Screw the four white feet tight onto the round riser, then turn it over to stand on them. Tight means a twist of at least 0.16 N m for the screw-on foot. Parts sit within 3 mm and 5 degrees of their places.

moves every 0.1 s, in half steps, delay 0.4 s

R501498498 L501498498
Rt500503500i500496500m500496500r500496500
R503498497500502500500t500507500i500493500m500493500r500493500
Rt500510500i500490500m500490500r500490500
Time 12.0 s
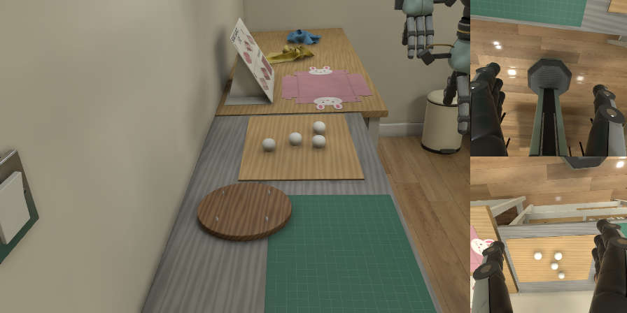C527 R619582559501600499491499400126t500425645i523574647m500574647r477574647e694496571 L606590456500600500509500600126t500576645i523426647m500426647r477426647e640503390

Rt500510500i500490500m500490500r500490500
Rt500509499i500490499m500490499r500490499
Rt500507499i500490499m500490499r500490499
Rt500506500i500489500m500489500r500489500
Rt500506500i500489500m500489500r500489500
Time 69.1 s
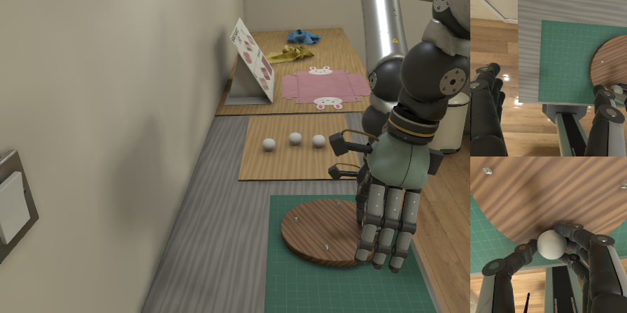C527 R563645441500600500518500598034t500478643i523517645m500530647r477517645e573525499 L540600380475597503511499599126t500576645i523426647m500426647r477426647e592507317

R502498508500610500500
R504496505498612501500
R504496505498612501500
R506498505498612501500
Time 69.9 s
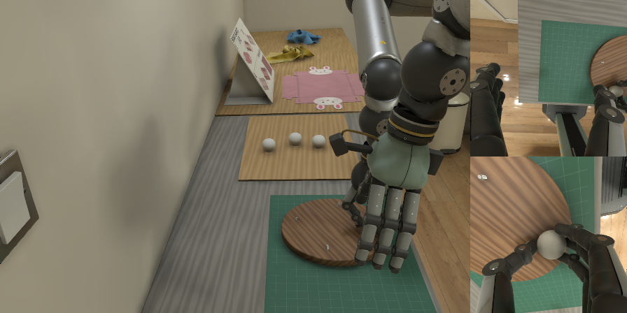C527 R562645443500600500593500463034t500478644i523517645m500529647r477516645e572538508 L540600380475597503511499599126t500576645i523426647m500426647r477426647e592507317

R506500500498610501500
R506500500498608501500e500502500 Le497498503
R507502502500606500500e499498496
R506502500500594500500
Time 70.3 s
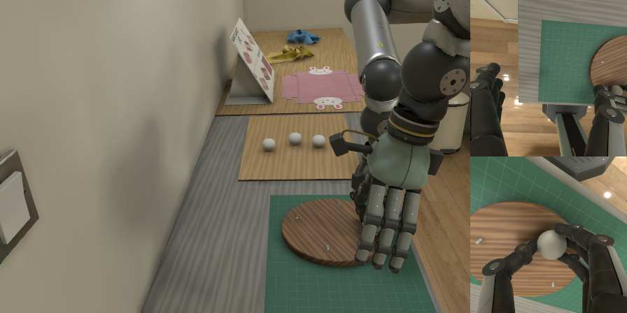C527 R563645443500600500535500406034t500478644i523517645m500529647r477516645e572543510 L540600380475597503511499599126t500576645i523426647m500426647r477426647e592507317

R504502501500576500500e498514501
R504502501500556500500e500498494
R504504499500540500500e497486490
R502504499500522500500
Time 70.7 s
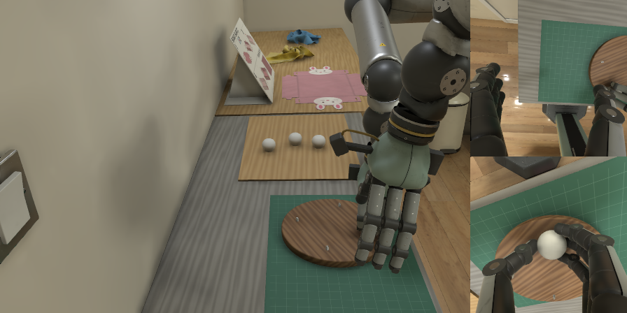C527 R564646443500600500458500409034t500478644i523517645m500530647r477517645e572543510 L540600380475597503511499599126t500576645i523426647m500426647r477426647e592507317

hold
hold
R502502501498502501500
hold
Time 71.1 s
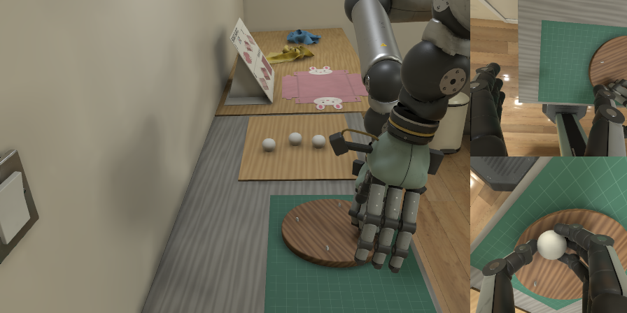C527 R564646443500600500428500430034t500478644i523516644m500529647r477517645e572543509 L540600380475597503511499599126t500576645i523426647m500426647r477426647e592506317

Rt500522491r500492496
hold
R502502501500502500500
R502502501500508500500
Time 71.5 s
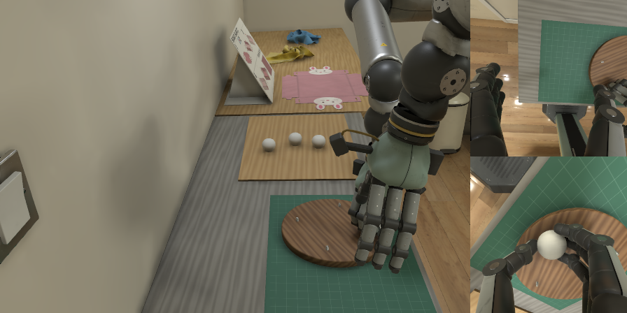C527 R564646443499600500427499432034t500478644i523516644m500529647r477517645e572542509 L540600380475597503511499599126t500576645i523426647m500426647r477426647e592506317

R502502499500520500500
R502502499500532500500
R502502501500536500500
R504502501500536500500e500506500 Le499500502
R504502501500524500500
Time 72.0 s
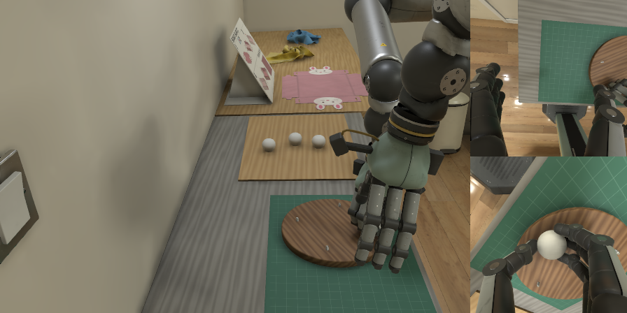C527 R564646443500600500424500435034t500478644i523516644m500529647r477517644e572543509 L540600380475597503511499599126t500576645i523426647m500426647r477426647e592506317

hold
hold
Rt500516494i500496498m500481495r500494498
R503500503t500506498i500499499m500494499r500498499
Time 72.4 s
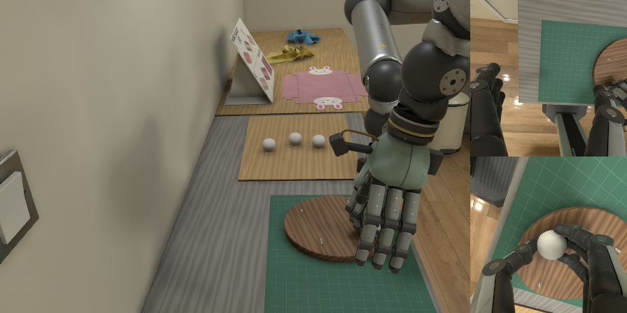C527 R564646442499600500411499454034t500478644i523516644m500529647r477517644e572544509 L540600380475597503511499599126t500576645i523426647m500426647r477426647e592506317

R503498503t500499500i500501500m500501500r500501500
R503496503
Rt500499500i500501500
R502490501t500499500i500501500m500500499r500501500
R502474501t500497500i500503500m500502500r500503500
R503458503500494500500t500492500i500511501m500507500r500510501e502466506
R501444518500458500500t500489500i500516501m500509500r500515501e509426514
R500436540500418500500t500491501i500513502m500506500r500513502e517416528
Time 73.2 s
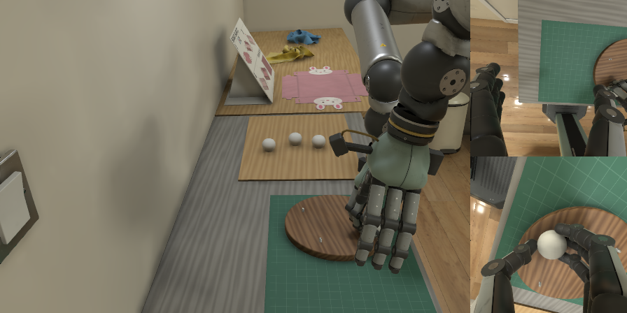C527 R565645442500600500410500456038t500476644i523517645m500532647r477518644e572544509 L540600380475597503511499599126t500576645i523426647m500426647r477426647e592506317

R497456572502400499500t500494501i500508501m500502500e524442559
R495482600502394499500m500499500e532460578
R494498611500396500500m500497500e538482591
R492498609500398500500i500501500m500497500e541490588
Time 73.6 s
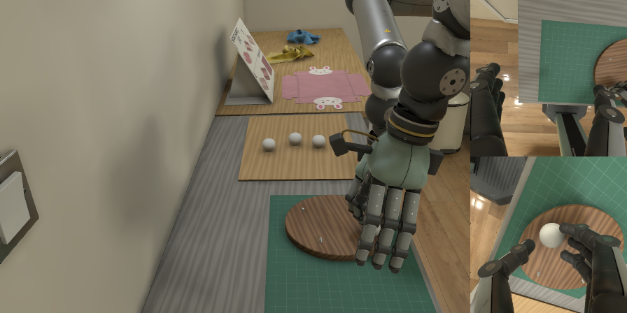C527 R565639443500600500413500451046t500472644i523524645m500535647r477524645e573535511 L540600380475597503511499599126t500576645i523426647m500426647r477426647e592506317

R491498607502400501500t500499500m500497500
R494498611502396501500
R494498609502398501500
R494500604502400501500m500499500e552484561
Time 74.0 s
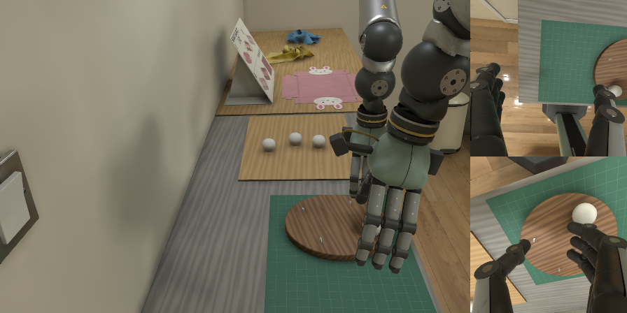C527 R563632463500600500478500402056t500464645i523534646m500538647r477534647e580526527 L540600380475597503511499599126t500576645i523426647m500426647r477426647e592506317

R493500607502400499500e552484553
R492498603502402499500e550490547
R492498605502400501500e551492545
R492498605502400501500e550490541
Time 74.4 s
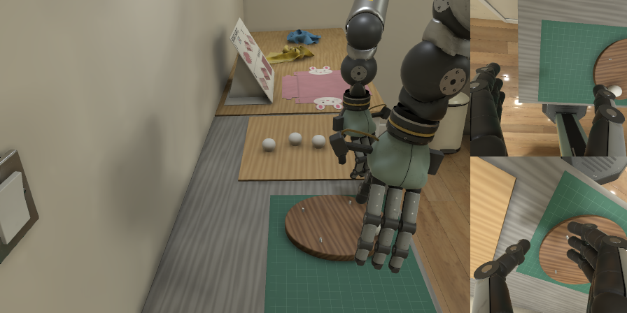C527 R561632486499600499551500414054t500464645i523534646m500536647r477534647e592523544 L540600380475597503511499599126t500576645i523426647m500426647r477426647e592506317

R494500602502402501500e543494533
R494500604502400501500e542496529
R494498602502402501500e536496522
R493498600502404501500
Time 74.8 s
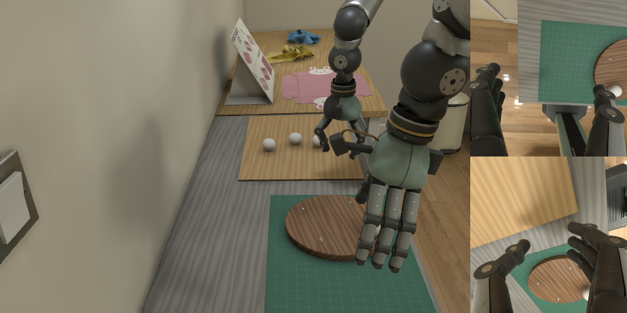C527 R560632509500600499596500472054t500464645i523534646m500535647r477534647e604520556 L540600380475597503511499599126t500576645i523426647m500426647r477426647e592506317

R494502596502406501500e524508518
R495506587502404501500e520518517
R496512576502400501500e514528517
R497516559502396501500e512544519
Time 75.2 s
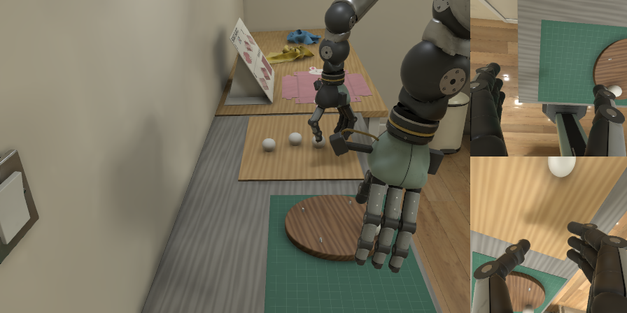C527 R558632529500600499593501536054t500464645i523534646m500535647r477534647e614519563 L540600380475597503511499599126t500576645i523426647m500426647r477426647e592506317

R500514542502408501500e509546516
R502508520502448499500e502528508
R501500504502482499500
hold
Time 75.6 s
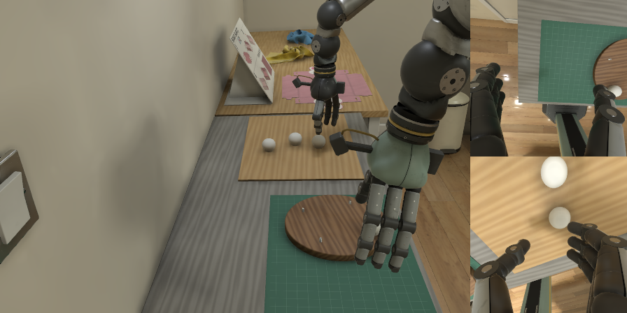C527 R556633551500600499538501592054t500464645i523534646m500535647r477534647e620523567 L540599380475597503511499599126t500576645i523426647m500426647r477426647e592506317

hold
hold
hold
R501496498
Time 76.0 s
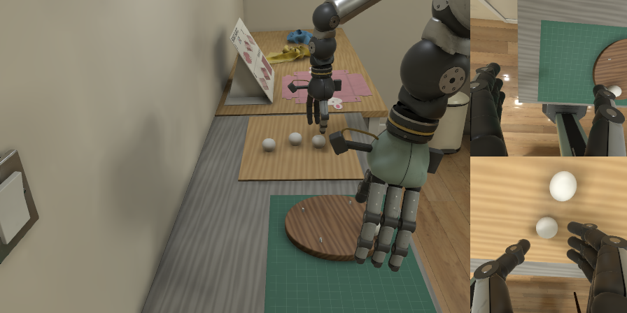C527 R556636557500600500496500600054t500464645i523534646m500535647r477534647e621529570 L540599381475597503511500599126t500576645i523426647m500426647r477426647e592506317

R501496496
hold
hold
hold
R499516498e494516500
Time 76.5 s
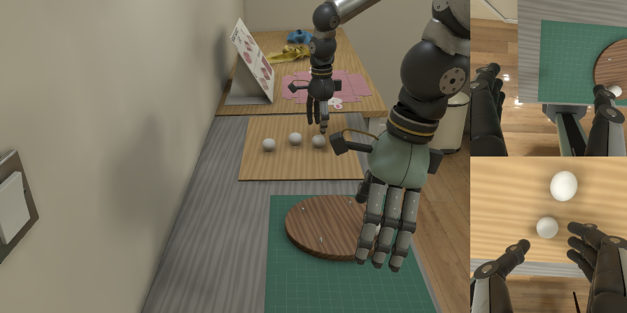C527 R556636557500600500496500600054t500464645i523534646m500535647r477534647e621529570 L540599381475597503511500599126t500576645i523426647m500426647r477426647e592506317

R498536499e487532500
R499544498e487534500
R499542498e487534498
R500536500
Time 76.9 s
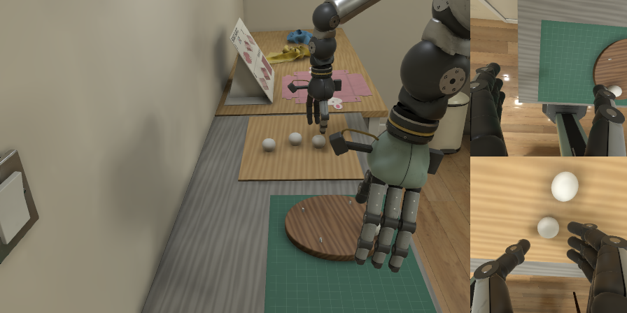C527 R556636556500600500496500600054t500464645i523534646m500535647r477534647e621529570 L540599380475597503511500599126t500576645i523426647m500426647r477426647e592506317

R500526500
R501510498
hold
hold
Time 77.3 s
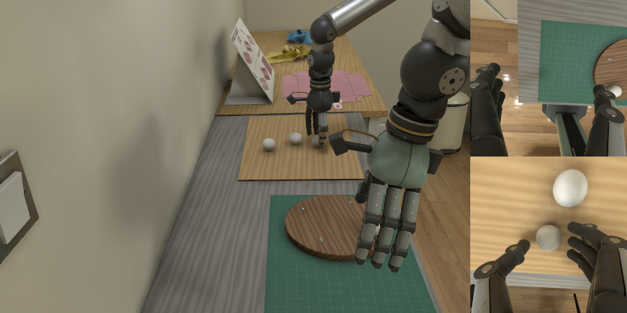C527 R555646556500600500496500600054t500464645i523534646m500535647r477534647e619535570 L540600381475597503511500599126t500576645i523426647m500426647r477426647e592506317

hold
R502498499501502502500t500504500i500497500m500496500r500496500 L499500471
R502498499501504502500t500507500i500493500m500493500r500493500e503510503 L494502441
Rt500510500i500490500m500490500r500490500e501514502 L492502421501500502500
R501498498500502500500t500511500i500489500m500489500r500489500 L494502418
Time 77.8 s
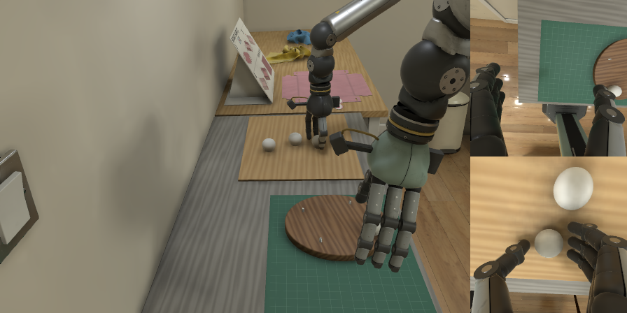C527 R555648556500600500496500600054t500464645i523534646m500535647r477534647e618537569 L540599380475597503511500599126t500576645i523426647m500426647r477426647e592506317

R502498499500504500500t500503500i500499500m500498500r500498500 L495504428
R502498499t500506498i500499499m500497499r500498499 L494502447
R500500500500504500500t500509497i500498499m500494498r500498499 L498500473
R500496500t500510497m500493498r500496499
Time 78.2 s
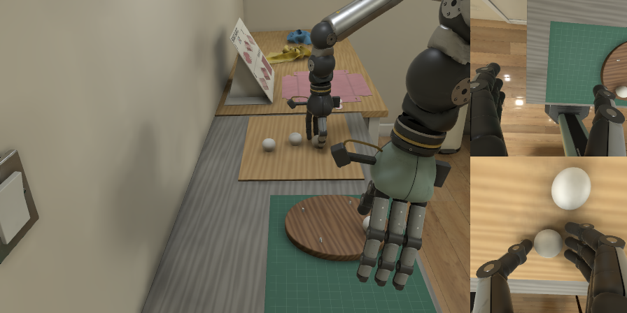C527 R555648556499600500498500600043t500469645i523529646m500530647r477529647e619539570 L539600370475597503511499599126t500576645i523426647m500426647r477426647e598510310

R502476501t500510497i500496499m500490498r500496499
R504454499500498500500i500497500
R507432488500488500500t500508498i500497500m500488498r500497500
R506422473500476500500m500488497r500498500
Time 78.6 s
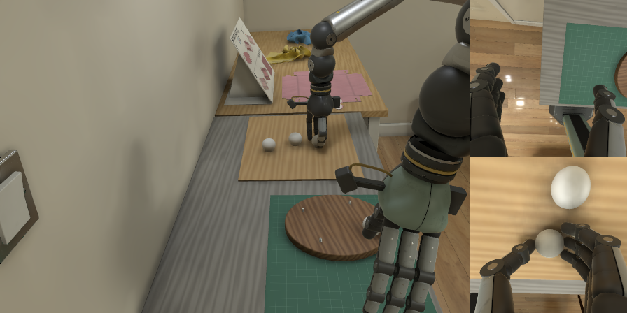C527 R555648556500600500501500600037t500474645i523525646m500528647r477523646e619539570 L538601359475597504511499599126t500576645i523426647m500426647r477426647e604517303

R508440439500468500500m500487497
R511470407502468499500e476474484
R513488392502470499500e461478476
R514496387500468500500e456484474
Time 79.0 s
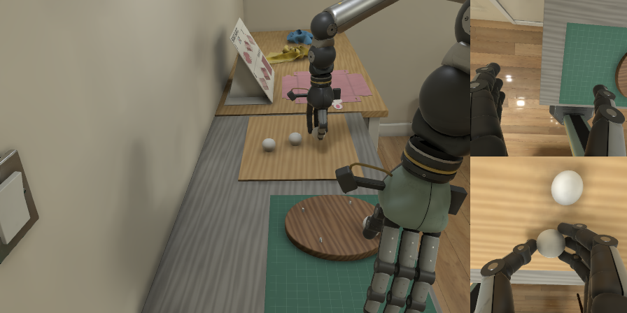C527 R555640555499600500497500600036t500476644i523521645m500529647r477520645e622536571 L538601359475597503511500599126t500576645i523426647m500426647r477426647e604516303

R514498387499468498500
R515500387499468498500
R515500387500470500500
R514498387498468501500 L502498499
